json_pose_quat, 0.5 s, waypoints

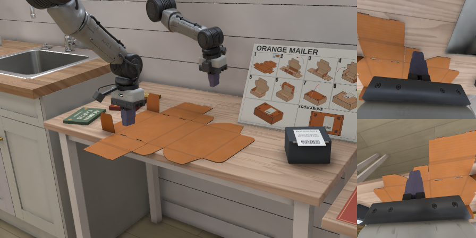R 98 -367 910, -4 -8 -100, -90 43 0, 0. L 296 47 909, 4 8 -100, 90 -43 0, 0. Base. Camera 571 -1534 1395, -24 90 -36, 97 24 -6
{"right": {"position": [0.098, -0.367, 0.910], "rotation": [0.037, 0.534, -0.844, 0.024], "gripper": 0.000}, "left": {"position": [0.296, 0.047, 0.909], "rotation": [0.023, -0.846, -0.531, -0.039], "gripper": 0.000}, "base": [0.000, 0.000, 0.000]}

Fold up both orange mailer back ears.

{"right": {"position": [0.099, -0.367, 0.845]}, "left": {"position": [0.296, 0.048, 0.844], "rotation": [0.023, -0.846, -0.530, -0.039]}}
